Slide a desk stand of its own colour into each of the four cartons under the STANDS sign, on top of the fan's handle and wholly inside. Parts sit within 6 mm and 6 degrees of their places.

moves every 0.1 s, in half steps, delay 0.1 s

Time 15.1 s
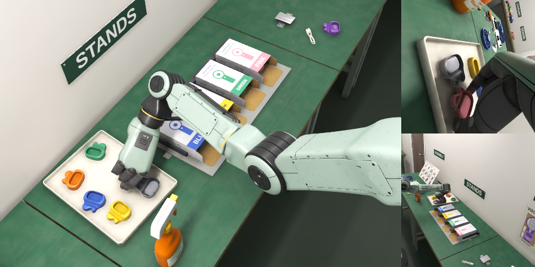C554 R446746395450586505488499401032t519520648i519590650m508552586r487549576e533682362

R517466515500510500500t501516498m500500496r500500497
R535464528500518498500m500500496r500501497
R548464540500528500500
R560468549500534500500m500500496r500501497
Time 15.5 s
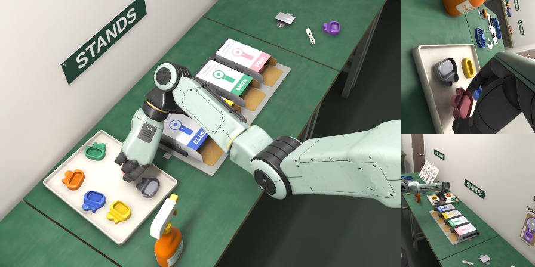C554 R450739398451587509480499402032t519520649i520590650m508552582r487549573e537685360

R564472551500536500500
R564476553500536500500m500501497r500501497
R562480553500536500500
R562484553500536498500
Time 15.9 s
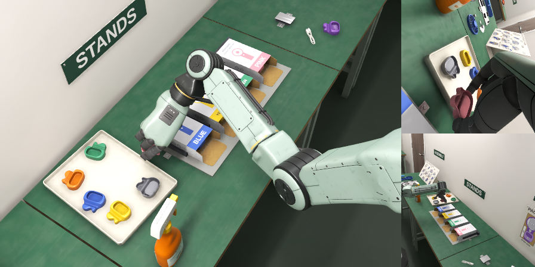C554 R464732410455587522455499411032t519520649i520590650m508552578r487550570e548691357

R562490553500536498500m500501499r500501499
R558496551500534500500
R544508540500526500500
R529516525502516498500
